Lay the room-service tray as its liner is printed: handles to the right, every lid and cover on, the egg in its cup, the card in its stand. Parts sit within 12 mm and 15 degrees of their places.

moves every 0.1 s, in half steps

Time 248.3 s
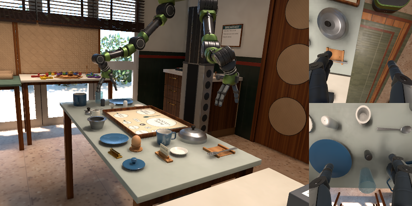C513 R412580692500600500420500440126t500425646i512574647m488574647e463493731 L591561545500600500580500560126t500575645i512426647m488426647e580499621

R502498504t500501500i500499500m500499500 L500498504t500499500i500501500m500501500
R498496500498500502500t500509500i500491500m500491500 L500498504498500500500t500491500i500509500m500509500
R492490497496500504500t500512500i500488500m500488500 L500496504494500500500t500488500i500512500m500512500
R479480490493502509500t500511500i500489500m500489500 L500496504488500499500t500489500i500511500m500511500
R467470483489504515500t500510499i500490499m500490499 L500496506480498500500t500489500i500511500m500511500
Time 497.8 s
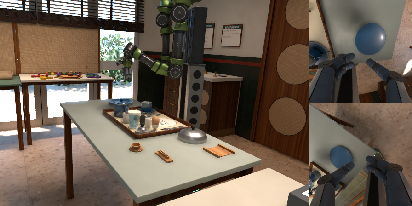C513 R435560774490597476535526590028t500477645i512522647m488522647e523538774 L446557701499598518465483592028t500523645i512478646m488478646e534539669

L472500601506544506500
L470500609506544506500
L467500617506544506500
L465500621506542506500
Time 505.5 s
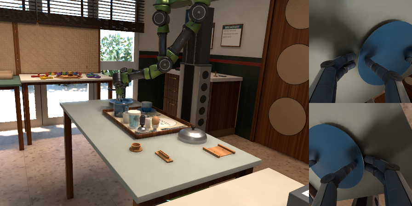C513 R435606741500597474499526597017t500483646i512517647m488517647e515538747 L435606697500597525499475597020t500519645i512482646m488482646e516526658

R502500496t500506500i500495500m500495500 Li500504500m500504500
R502498498500500500500t500506500i500495500m500495500 Lt500496500i500504500m500505500
Rt500506500i500498500m500494500 L502498500t500496500i500504500
Rt500506499i500500499m500499499 Li500505500m500505500
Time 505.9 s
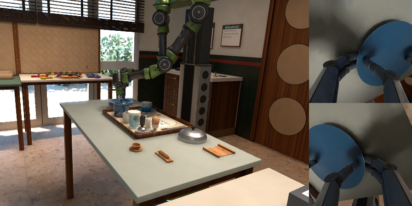C513 R434606740500597474499526597008t500489646i512514647m488514648e515538747 L435606697500597525499475597011t500515645i512486647m488486647e516526658

Rt500503499i500497499m500497499 Lt500496501i500499500m500499500
Rt500505497i500494498m500494497 Lt500496501i500499500
Rt500507496i500491497m500491497 Lt500496500
Rt500507496i500491497 Lt500494500
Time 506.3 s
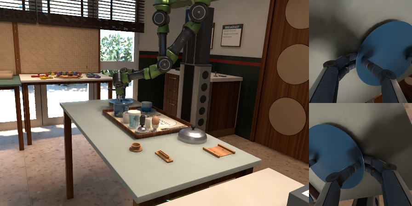C513 R435606740500597474499526597002t500493644i512513647m488513647e515538747 L435606698500597525499475597009t500511646i512485647m488485647e516526658

Rm500492497 Lt500498499i500502499m500502499
Lt500496498i500505498m500505498
Rt500504499 Lt500494496i500508497m500508497
Lt500493496i500509497m500509497
R504494500 L502494502
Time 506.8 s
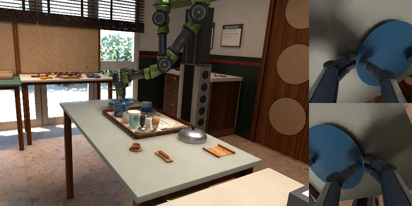C513 R434606740500597474499526597000t500495643i512512647m488512647e515538747 L435607697500597525499475597001t500505643i512487646m488487646e516526658

R504488500 L502488502t500497499
R502480498 L502478502i500506498
R502470496500498500500 L504468500500498502500
R501452490500496500500 L508452493500496500500
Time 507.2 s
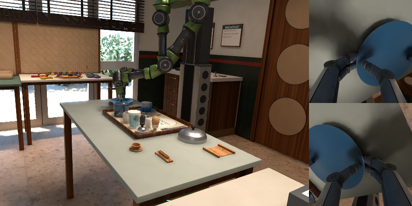C513 R434604740500597474499526597000t500495643i512512647m488512647e515538747 L435604697500597525499475597000t500504643i512487646m488487646e517527658

R502436480500492500500 L513436483500494500500
R505420458500490500500 L519420460500490500500
R509414433500488500500 L529414438500488500500
R515420409500484500500 L537420415500484500500
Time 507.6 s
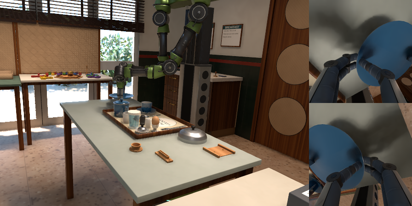C513 R435592734502597474494526596000t500495643i512512647m488512647e517538747 L437592691498597525494475597000t500504643i512487646m488487646e525531655

R518432394500482500500 L544430400500484500500
R523446386500480500500 L550446392500482500500
R525458382500480500500 L556456389500480500500
R527468380498478500500 L562468389500476500500
